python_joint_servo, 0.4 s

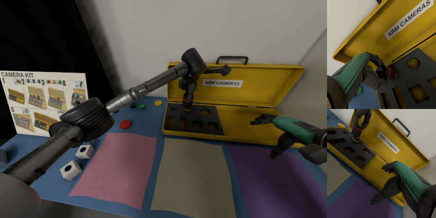R joints 2 29 24 144 42 -85 5, 438 -287 868, 21 5 -98, 96 15 21, 96, tips 15 -12 123, 21 106 124, 4 106 125, -13 107 122, -28 104 102. L joints 85 10 -64 81 35 -91 58, 624 -39 888, -1 1 -100, -100 0 1, 43, tips 15 -19 124, 24 -76 125, 7 -77 125, -10 -43 56, -22 -42 50. Torso joints 162. Base. Head 8 30. Camera 191 13 1207, 72 12 -69, 14 -99 -3
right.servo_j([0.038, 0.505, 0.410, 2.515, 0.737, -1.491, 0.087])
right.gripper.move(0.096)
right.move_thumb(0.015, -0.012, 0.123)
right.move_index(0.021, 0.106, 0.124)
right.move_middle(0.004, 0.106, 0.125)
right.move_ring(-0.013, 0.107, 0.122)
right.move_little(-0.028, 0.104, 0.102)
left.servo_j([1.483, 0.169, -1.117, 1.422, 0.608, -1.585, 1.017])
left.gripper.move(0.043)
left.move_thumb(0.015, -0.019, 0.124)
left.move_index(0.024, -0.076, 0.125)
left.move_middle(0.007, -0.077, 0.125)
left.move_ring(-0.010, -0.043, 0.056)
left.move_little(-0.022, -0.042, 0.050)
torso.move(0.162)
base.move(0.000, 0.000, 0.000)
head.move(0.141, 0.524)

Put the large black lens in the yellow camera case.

right.servo_j([0.038, 0.505, 0.411, 2.516, 0.737, -1.491, 0.087])
left.servo_j([1.559, -0.061, -1.195, 1.158, 0.602, -1.517, 1.068])
left.gripper.move(0.028)
left.move_thumb(0.017, -0.040, 0.119)
left.move_index(0.023, -0.064, 0.123)
left.move_middle(0.006, -0.067, 0.122)
left.move_ring(-0.010, -0.044, 0.055)
head.move(0.140, 0.525)
